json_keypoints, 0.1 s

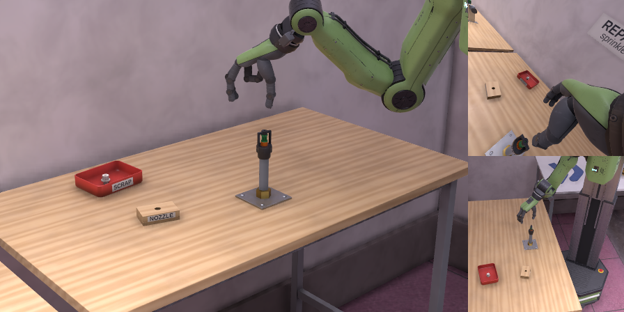R 481 -293 1028, 5 -2 -100, 84 -54 5, 70, tips 15 4 124, 24 89 126, 6 89 125, -10 40 66. Base. Camera 634 1297 1528, -7 -93 -37, -100 7 0
{"arm": {"points": [475.9, -290.4, 1147.5, 443.8, -269.0, 1025.3, 519.1, -317.5, 1029.9], "thumb": [15.1, 4.3, 124.5], "index": [23.6, 88.7, 125.7], "middle": [6.5, 89.3, 125.3], "ring": [-10.3, 39.9, 65.5]}, "base": [0.0, 0.0, 0.000]}

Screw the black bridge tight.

{"done": true}
